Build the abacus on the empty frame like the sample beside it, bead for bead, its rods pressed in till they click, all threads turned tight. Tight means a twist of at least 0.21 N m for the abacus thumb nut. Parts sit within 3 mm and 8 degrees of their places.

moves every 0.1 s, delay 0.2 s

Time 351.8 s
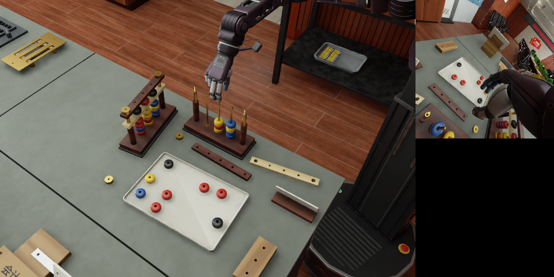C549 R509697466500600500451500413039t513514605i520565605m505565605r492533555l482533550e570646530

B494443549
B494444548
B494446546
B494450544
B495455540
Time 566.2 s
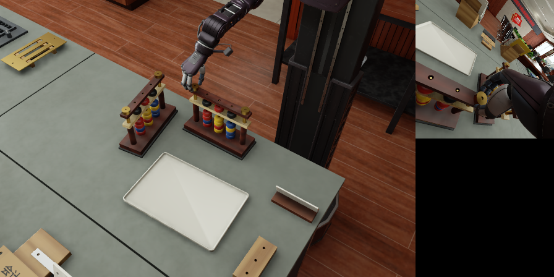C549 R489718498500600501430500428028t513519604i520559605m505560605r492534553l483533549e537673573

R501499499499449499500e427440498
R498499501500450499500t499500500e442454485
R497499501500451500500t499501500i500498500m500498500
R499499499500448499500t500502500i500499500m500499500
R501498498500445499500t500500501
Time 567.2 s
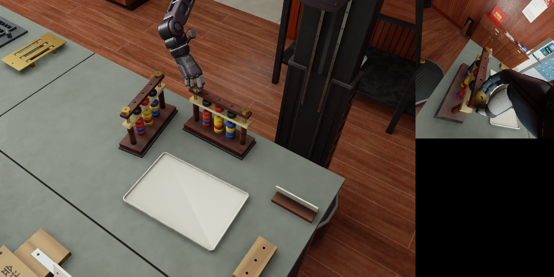C549 R489718498500600501555501417024t513521604i520557605m505558605r492534555l482533549e498647571

R503498498499555501500t505516496r500500498l501500498e564547514
R502498498500552501500t507516495r500500498
R502498498500549501500t507515496i499494498m500495498r500500498l500500498
R502499498500547501500t507511497i499495498m500496498r500500498l500500498
R502499498500547501500t507508498i499496499m500497499r500500498
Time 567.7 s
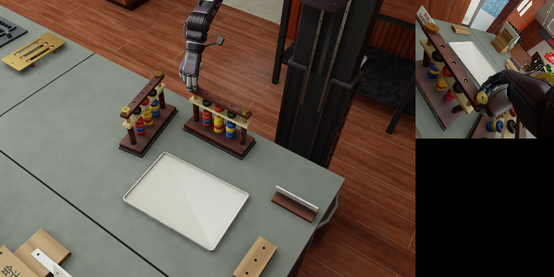C549 R489718498501600501463501407019t509523604i520555605m505555605r492534552l483533546e523663579

R502498498500548501500t507507498i499496499m500498499r499500498l500501499
R502498497500550501500t506507499m500497499r499501498l500501499
R502499497500543501500t505508499i499494499m500496499
R502499497500531501500t504510497i499493498m500495498l500501499
R501499498500523501500t504511497m500494498r500501499
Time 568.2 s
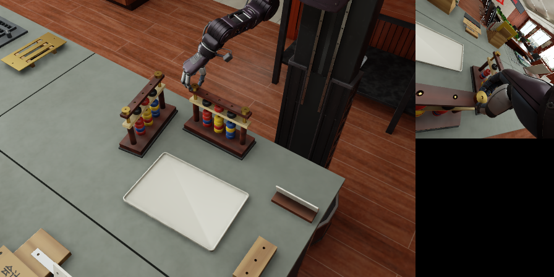C549 R489718498500600500403500474021t512523604i520557605m505556605r491534549l482534544e557684553

R501499498500520500500t504508498
R501498497500519500500m500495498r500501499l500501499e515502466
R500499497500519501500t504509498r500501499e519501460
R501499497500510501500t502506499i499495499m500497499
R500498498501482501500t501502500i500499500m500499500r500500501l500499501e486499529
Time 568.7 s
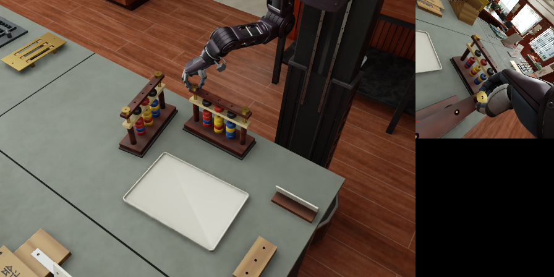C549 R489718498501600500401501510020t513523604i520557605m505556605r491535548l482535543e563686540

R500499498501456500500t500498500i500502500m500501500r500499501
R501499499500446499500t501497500i500503500m500503500e458485575
R501499499499448499500
R501500498499452499500
R501500498500454500500t500499500r500500501l501500501
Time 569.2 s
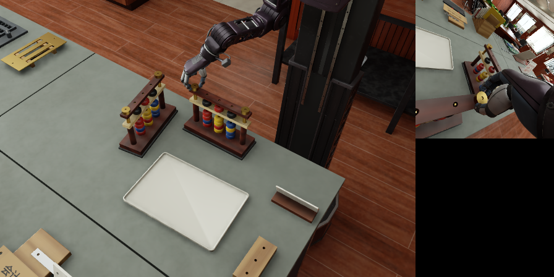C549 R489718498500600501408500461026t513521604i520559605m505559605r492535548l481534543e550680562

R501500499500455500500t500499500
R500500500500455499500r500500502l500500501
R500500500499452499500l500500501
R499500499500449499500t500499500r500500502l501498503e428446501
R498499500500448499500m501501500l501499505e442459486
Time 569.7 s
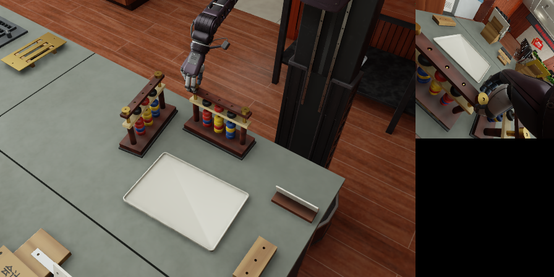C549 R490718498499600501460501408028t513520604i520560605m505559605r492535549l482534544e526665579

R497499500500447499500t500504500i500495500m501496500r500499505
R499499499500445499500t500505499i500497499m500498499
R500498498499450499500t500504500i500496500m500496500
R501498498499488499500t500504499m500498499
R500499498500531500500t500511497i499495499m500495498r500500498l500500498
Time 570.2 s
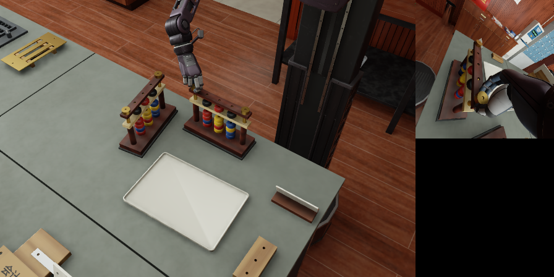C549 R489718498499600502551502414024t513521604i520557605m505558605r492534554l482533549e500649572

R502500499500554501500t500518495i499493498m500493498e520496531
R503499498499557501500r500500498e540518528
R503499498499556500500t502517495i499492498m500492498r500500498l501500498e557538519
R502499498500554500500t504517495r500500498
R501499498500551501500t505515496i499494498m499493497r500500498l501500498
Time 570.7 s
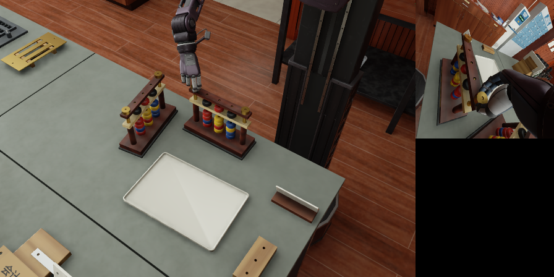C549 R489718498500600501511501401020t511522604i520555605m505556605r492534553l482533548e507651578

R501499498500548501500t505514497i499495499r500500498l500500498
R501499498501546501500t505512497i499496499m499495498r500500498
R501499498501547501500t505510498r500500498l500500498
R501499498501548501500t504508498i500496499m500496499r500501498
R501499498501550501500t503507498i500497499m500497499l500501499e545524441
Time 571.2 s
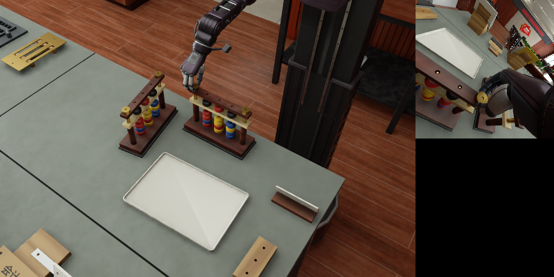C549 R489718498500600500429500429020t512523604i520556605m505556605r492534550l482533545e540674572

R501499498500553500500t501506499
R501500499500483500500t501505499r499501500
R501500499
Rt500506499m501495499
Rt497505499
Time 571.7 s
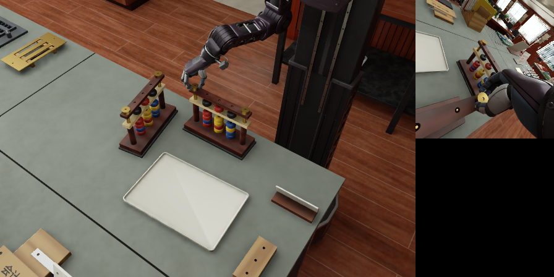C549 R489718497500600500402500478020t515523604i520554605m504557605r492535548l482534544e556684554

Rt494505499i499497500m500497499
R502500498500500500500t493506498i499496499
Rm500496498
Rt497506498i500497499
hold
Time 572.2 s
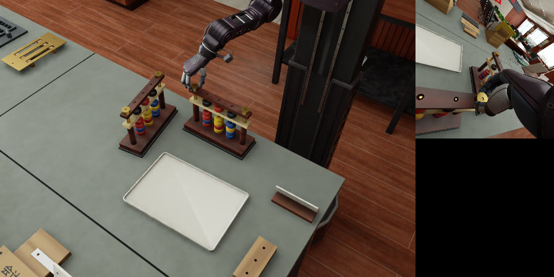C549 R489718498500600499408499460020t515523604i520555605m505556605r491535548l482534544e553681560

hold
R501500499500500500500
hold
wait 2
R501500501501502500500t498505499i500498500m500496499e497500501
R500500501502502500500t499502500i500499500m500498500e494499502
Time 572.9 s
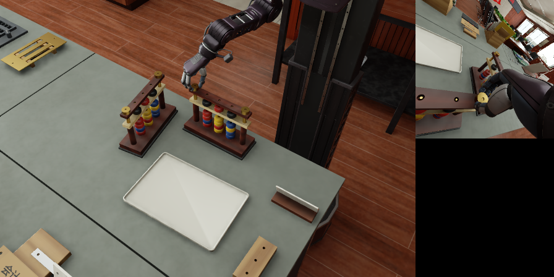C549 R489718498500600499408499460020t515523604i520554605m505557605r491535548l482534544e553682560

R500500501502494500500t500499500i500501500m500501500
R500500501501483499500t500497500i500503500m500503500
R500500501501470499500
R501500500500460499500
R501500500500456499500
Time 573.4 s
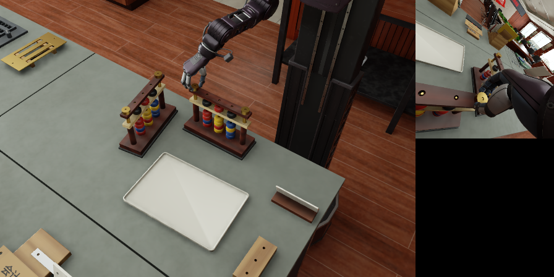C549 R489718498500600501415501447024t515521604i520557605m505559605r491535548l482534544e544677568

R501500499500454499500
R502500498499451499500
R501500498499449499500i500501500r500500501l500500501
R499499500500449499500t499499500l500500502e439452488
R497499501500449499500t498502500i499498500m500498500r500498506l500499506
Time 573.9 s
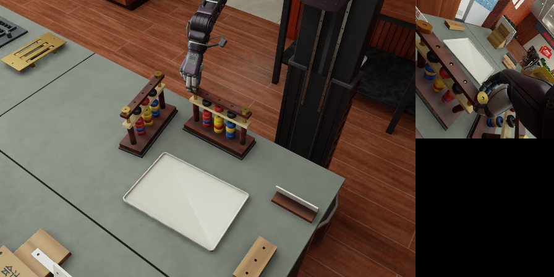C549 R490718498500600501472501404026t515520604i520558605m505560605r491535548l482534544e518659580

R499499500500446499500t498503500i499498500r500499506
R501498499499444499500t499500500i500499500m500499500
R501498498499475499500t500502499i500498499m500498499
R501499499500521500500t500509498i499495499m500495499r500500499l501500499
R502500501501549501500t501516496i499492498m500492498r500500498l501500498e512489528
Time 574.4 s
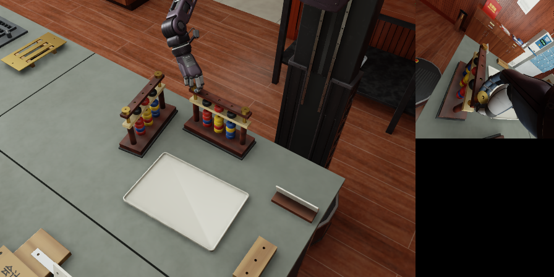C549 R489718498499600501562502422024t513521604i520558605m505559605r491534555l482533550e498649569

R504499500499556500500t502516496i499492498m500493498e529507530
R504499498499555500500t503515496i499490498m499492497r500500498l501500498e548530524
R503499498499555501500t505516495r500500498l501500498e564546514
R502498498500552501500i499492498r500500498
R502498499500549501500t506514496i499493498m500495498r500500498l500500498
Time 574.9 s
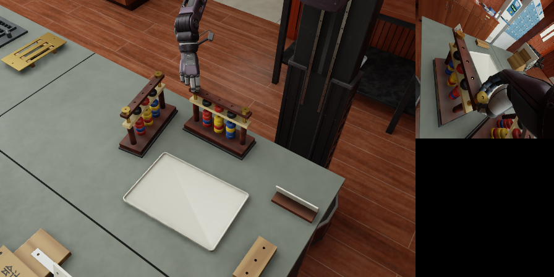C549 R489718498501600502498502400020t510523604i520556605m505556605r491534553l482533548e509652579

R501499499500547502500t506511497i499494498m500496498r500500498l500500498
R501499498500546502500t506509498i499495499m500496499r500500498
R502499498500548501500t505508499m500497499r500501498l500500498
R501499498500550501500r500501498l500501498e547528445
R501499498500549501500t503507499
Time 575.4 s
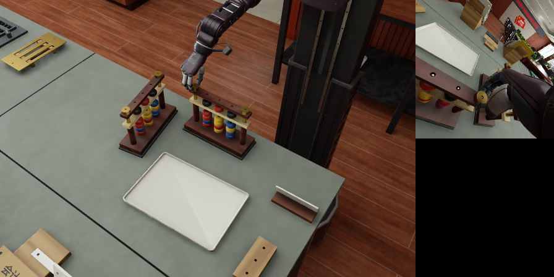C549 R489718498500600501422501437020t512523604i520556605m505556605r492534550l482533545e542676570

R500498497500548502500t503506499i499495499r500501499e541515428
R500498497501540501500t502504499i500497499m500499499e540507425
R501499498501505500500t501502500i500499500m501500500e506501488
R500499498501467500500t500499500i500502500m500502500r500499501e470494556
R500500501500449500500t500497500i500503500m500502500e453485580
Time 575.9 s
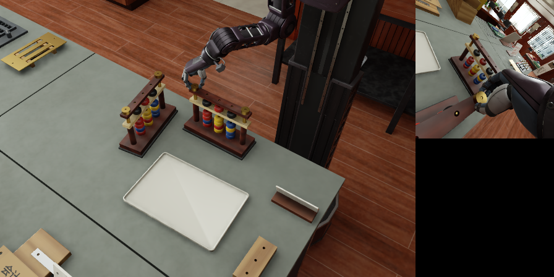C549 R489718498500600500401500515021t512522605i520556606m505555605r492535548l482534543e564686537

R501500501500448499500t500497500i500504500m500503500
R502500499500451499500m500502500
R501499498499454499500r500500501l500500501
R501499498499455499500r500500503
R500499499499454499500i500499500l500499504
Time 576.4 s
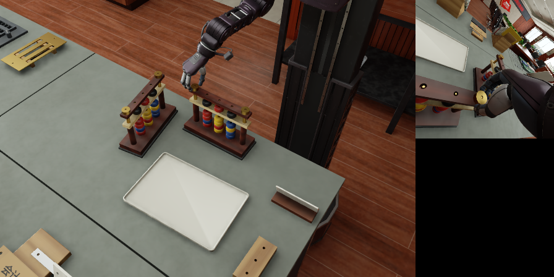C549 R489718498500600502423501436029t512519605i520561606m505560605r492534548l482534543e538674573

R500500499499451499500
R499500499500450499500r500500502e426441500
R498499499500450499500e439453486
R497499499500451499500t500503499i500497499m501499500r500500504l501500503
R498498499499449499500t500504499
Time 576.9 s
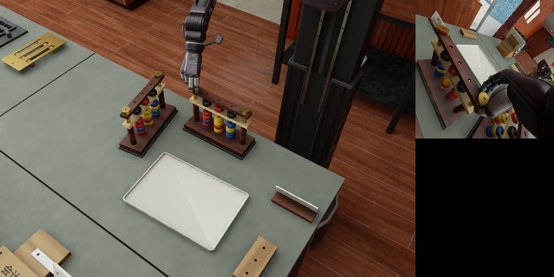C549 R490718498500600502500502400029t512519605i520560606m505560605r492534552l482533547e504648578

R500498498499445499500t501510498i500495499m500497499r500500501l500500501
R501498498499457499500t501514496i499493498m500494498r500500497l500500498
R501499498499478499500t501517495i499492498m500493497r500500497
R501499498m500494498
Ri499492498r500500498l501501498
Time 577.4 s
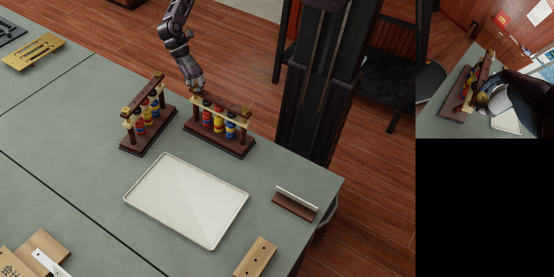C549 R489718499500600501571501430022t514523604i520557605m505558605r492534554l482533549e497649567

Rr500500498
R501499498500515501500r500500498l500500498
R501499497500538501500t499516495r500500498l500500498
R502499498500553501500e513488531
R502498497500557501500t500517495m500494499r500501498l500501498e530508530
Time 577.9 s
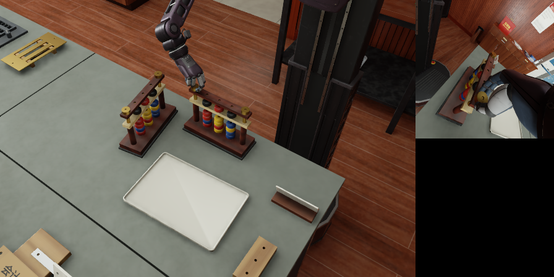C549 R489718499500600501570501428021t514523604i520556605m505557604r492534551l482534546e497649567

R502498496499556501500e549531524
R501498496499554501500e563546514
R500498497500552501500e569551499
R499499498500549501500t504515496i499496499r499501499
R499499498500541501500t504514496m499495498
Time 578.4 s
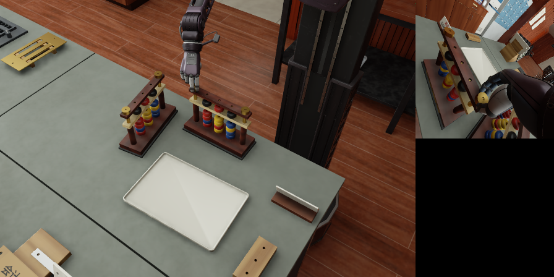C549 R490718498501600501481501402020t510523604i520554604m506557605r492535548l482535543e516658580

R500499499501529501500t504513497i499497500
R500499499501522501500t503512497r500501499
R499499499500521501500t502511497m500495498
R500499499500522501500t501509498m500496499
R500499499501523501500t501508498i500497499m500497499
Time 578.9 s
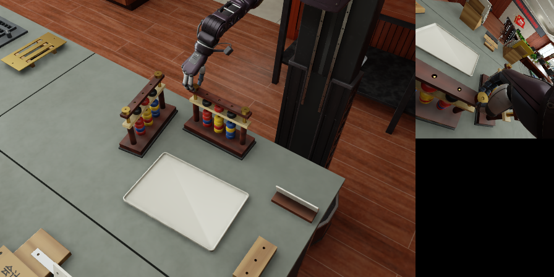C549 R490718498501600501425501434020t513524604i520556605m505558605r491536547l482535543e541675571

R500499499501519500500t500507498m500498499
R500499499501513500500t500506498i500498499r500500501e507506487
R500499499500509500500l500500501e500502495
R501500499500508500500e498501497
R501500499500508500500t502509498i499497499m500497499
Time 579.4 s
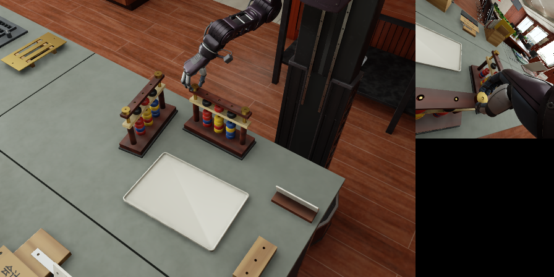C549 R489718498500600501407501464021t512523604i520556605m505558605r492536547l482535543e552682560

R501500499501507500500t502512497i499496499m500496499e499501497
R501499499501511500500t502513497i499495499m500495499r500500499l500500499
R500499499500517500500i499494499m500494499
R500499499500521501500m500494498e519509470
R500499499500523501500t502511497i499495499e529509456
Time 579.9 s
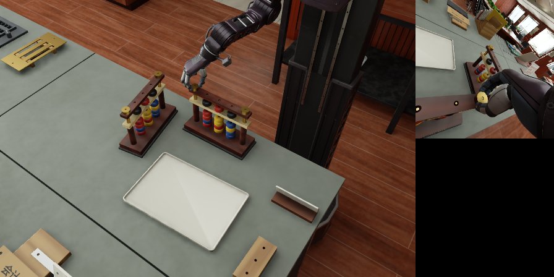C549 R489718498500600501402501482020t512524604i520556605m505558605r492536548l482535543e554683554

R501500499500520500500t502509498i499497499m500496499e530506454
R501500499500496500500t503509498e493498510
Re481497530
hold
hold
